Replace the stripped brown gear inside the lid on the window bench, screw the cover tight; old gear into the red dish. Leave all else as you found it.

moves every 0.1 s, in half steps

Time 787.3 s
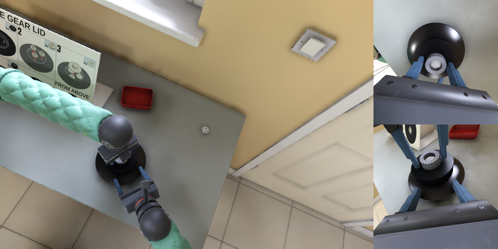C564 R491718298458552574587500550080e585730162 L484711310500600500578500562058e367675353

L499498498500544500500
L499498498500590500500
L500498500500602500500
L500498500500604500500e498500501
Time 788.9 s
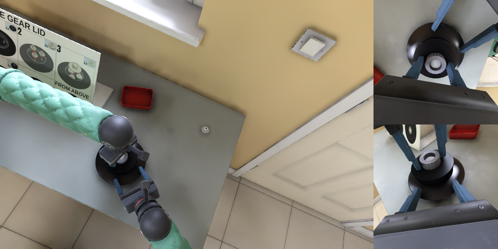C564 R491718298458552574587500550080e585730162 L484711310500600500430500429058e367675353

L500498500499606498500
L500498500499604498500
R497518499 L497496499500604500500
L497498499500596500500
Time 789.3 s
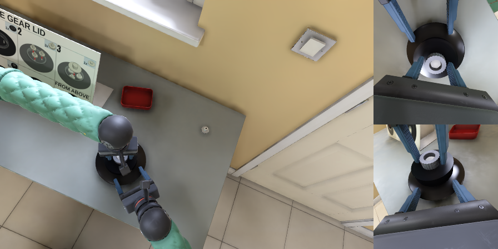C564 R491718298458552574587500550080e585730162 L484710310500600500400500500058e367675353

L499498498500560500500
L499498498500520500500
hold
L500498500500500500460
L500498500500500500460
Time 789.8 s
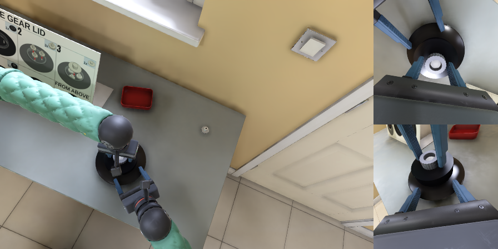C564 R491718298458552574587500550080e585730162 L484710310500600500402500518058e367675353

L499498498500500500460
hold
L499498498500500500490
L499498498500500500490
L499498498500492500490
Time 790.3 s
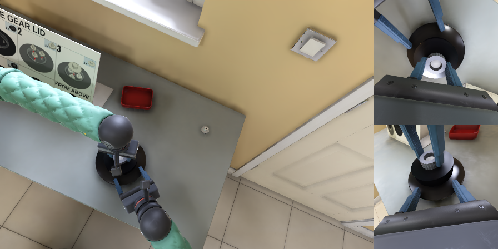C564 R491718298458552574587500549080e585730162 L484710310500600500402500518046e367675353

L499498498500456500500e500498500
L499498498500418500500
L499498498500400500500
L499498498500398500500
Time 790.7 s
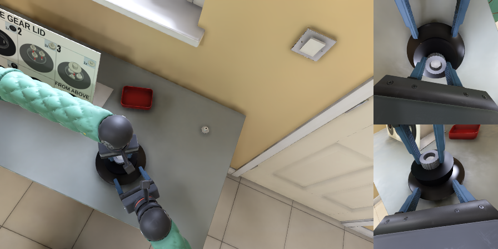C564 R491718298458552574587500549080e585730162 L484710310500600500406500467046e367674353

L499498498500396500500e504498500
L499498498500396500500
L499498498500396500500
L499498498500398500500
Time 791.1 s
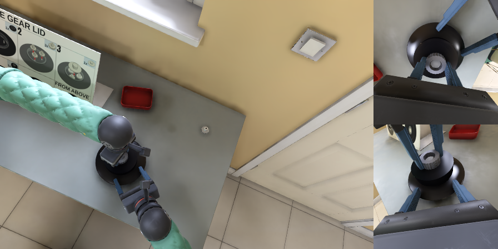C564 R491718298458552574587500549080e585730162 L484710310500600500457500410046e367674353

L499498498500396500500
L499498498498396501500
L499498498498396501500
L499498498500398500500e504500500
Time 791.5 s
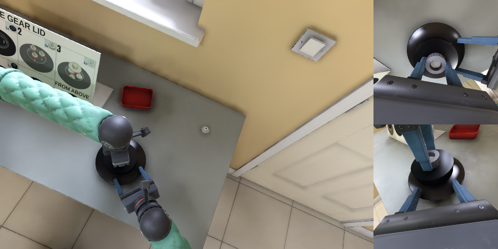C564 R491718298458552574587500549080e585730162 L484710310500600500533500406046e367675353

L499498498500394500500
L499498498500396500500
L500498500500398500500
L500498500500396500500
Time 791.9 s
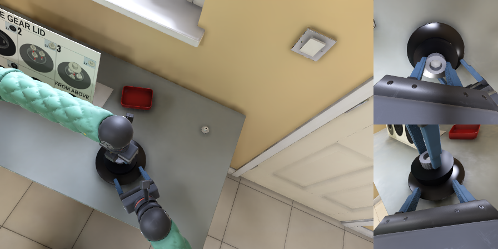C564 R491718298458552574587500549080e586731163 L484710310500600500591500458046e368675353

L499496498500394500500e498502501
L499496498500394500500
L499496498500390500500
L499494498499396498500
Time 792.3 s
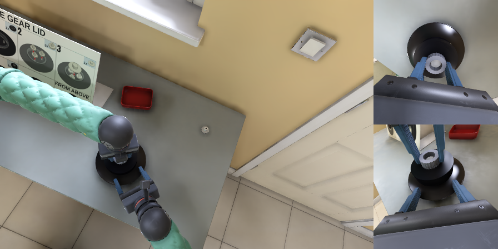C564 R491718298458552574587500549080e585730162 L484710310500600500593500538046e368675353

L498492501500438500500
L498492501500478500500e504494500
hold
hold
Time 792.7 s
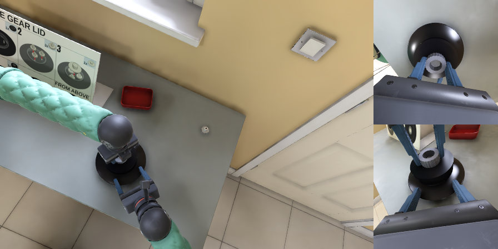C564 R491718298458552574587500549080e586731163 L484709311500600500578500562046e367674353

hold
hold
L499484498
L497468499500502500500
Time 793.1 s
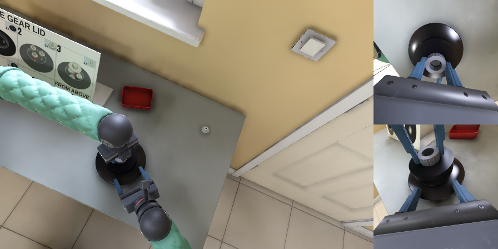C564 R491718298458552574587500549080e586731163 L484707310500600500578500562046e367673353

L491450500500508500500
Re497502503 L480442500500520500500e486452502
L456456505500546500500e454448501
L429482508500570500500e428478497
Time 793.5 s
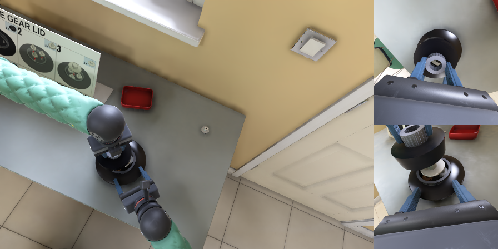C564 R491718298458552574587500549080e585730163 L477698311500600500592500540046e362664353

L416500509500582500500e416504494
L416504509500584500500
L416504508498588501500
L416504508499588503500
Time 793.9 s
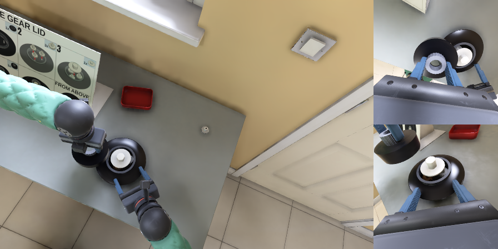C564 R491718298458552574587500549080e585730162 L458699313500600500597500475046e343666351

L418508509501586502500
L424516506500580500500e413510478
L440538503500564500500
L460558503500544500500
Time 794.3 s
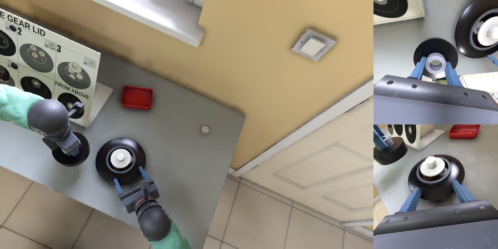C564 R491718298458552574587500549080e585730162 L443705314500600500570500429046e325668346

L478564501500522500500
L493556499500508500500
L499538498
L500526500
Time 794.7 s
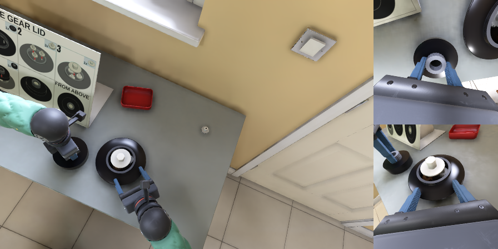C564 R491718298458552574587500549080e585730162 L441717315500600500566500425046e320674344

L499512498
L501502497502500499518
hold
hold
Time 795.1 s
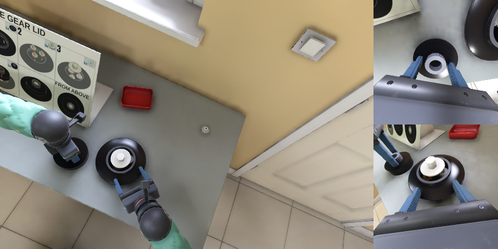C564 R491718298458552574587500549080e585730162 L441718315500600500566500425064e320675344

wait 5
L501496497
hold
hold
hold
L502480499
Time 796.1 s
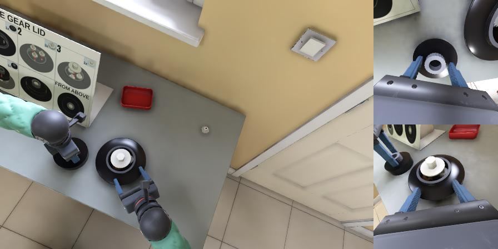C564 R491718298458552574587500549080e585730162 L442718314500600500566500425064e320675344

L502458499
L505444498503502497500
L514442498507508492478e511476506
L539454498515518480500
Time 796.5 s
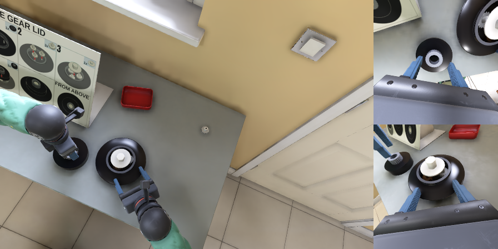C564 R491718298458552574587500549080e585730162 L443707315503600503564500423064e321670345

L558474498523528468500
L568484495525532458500
L570486495524534456500
L572486494522534453500
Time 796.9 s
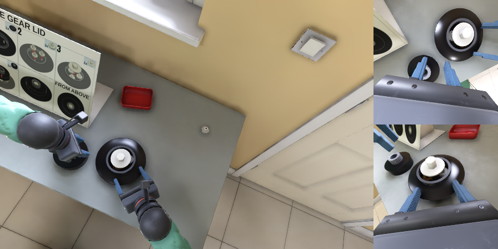C564 R491718298458552574587500549080e585730162 L457703314532593516544500410042e322672345

L573486491520534452500
L572486489515532451500e482532490
L575490486512532453500e488536492
L569502488508524465500e511538500
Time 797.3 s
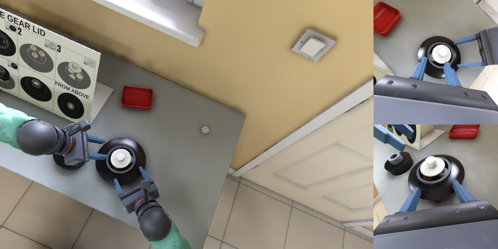C564 R491718298458552574587500549080e585730162 L471701313562577515524500403042e319679343

L565514488504514476500e531540506
L553518491501508488500e537532509
L539516493e537524509
L522510495499500498500e527514505
